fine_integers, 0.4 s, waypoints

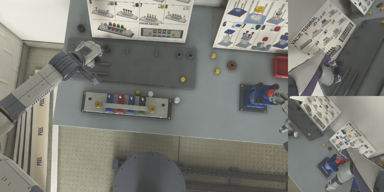R 439 -373 233, 0 0 -100, 95 30 0, 96, tips 15 -12 123, 21 106 124, 4 106 125, -13 107 122, -28 104 102. L 604 287 122, 0 1 -100, -90 44 0, 12, tips 15 -28 124, 16 -66 126, 6 -44 63, -10 -41 57, -21 -40 52. Camera 325 86 1078, 16 0 -99, 9 -100 1
43885,-37334,23328,18551,25345,-22,9600,1501,-1208,12305,2109,10570,12422,396,10639,12530,-1254,10678,12159,-2814,10444,10218,60406,28682,12186,-16524,26642,63,1239,1504,-2759,12393,1558,-6554,12554,632,-4443,6284,-1018,-4122,5673,-2145,-4034,5173

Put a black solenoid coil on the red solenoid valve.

43907,-37329,23325,18549,25342,-36,9600,1492,-1200,12307,2112,10562,12425,393,10631,12533,-1256,10666,12164,-2814,10434,10224,52076,22112,14771,-18156,25618,-50,0,1597,-3990,12092,1715,-5320,12228,632,-4484,6245,-1002,-4308,5585,-2101,-4034,5162
